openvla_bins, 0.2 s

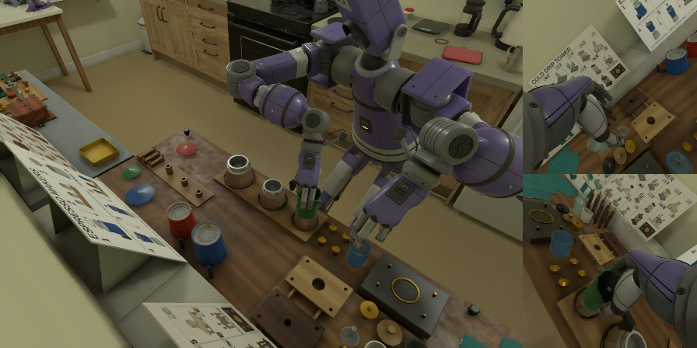R 141 66 934, 0 71 70, -26 68 -69, 60, tips 15 10 124, 24 85 125, 6 85 125, -10 42 57. L 225 116 640, 0 71 70, 81 -41 42, 75, tips 15 -2 124, 24 -92 126, 6 -91 125, -10 -41 66. Base. Camera 832, 0 -72 -70

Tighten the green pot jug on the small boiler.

128 129 128 127 183 183 121 128 128 128 128 128 128 128 128 128 128 129 127 128 128 128 128 128 128 197 128 128 128 128 128 128 128 128 128 128 128 128 128 128 128
